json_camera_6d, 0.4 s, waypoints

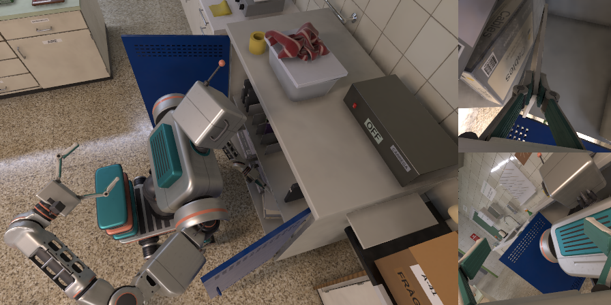R -408 26 854, 56 -72 41, 69 68 24, 144. L 261 250 1792, 75 66 -5, 25 -34 -90, 7. Camera 1792, 3 -52 -86
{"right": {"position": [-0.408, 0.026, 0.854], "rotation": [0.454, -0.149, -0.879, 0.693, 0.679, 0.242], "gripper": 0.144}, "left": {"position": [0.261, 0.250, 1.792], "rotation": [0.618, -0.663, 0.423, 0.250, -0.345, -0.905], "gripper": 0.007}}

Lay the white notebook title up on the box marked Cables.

{"right": {"position": [-0.408, 0.026, 0.854], "rotation": [0.454, -0.150, -0.878, 0.693, 0.679, 0.243], "gripper": 0.144}, "left": {"position": [0.279, 0.272, 1.800], "rotation": [0.619, -0.663, 0.421, 0.247, -0.344, -0.906], "gripper": 0.042}}
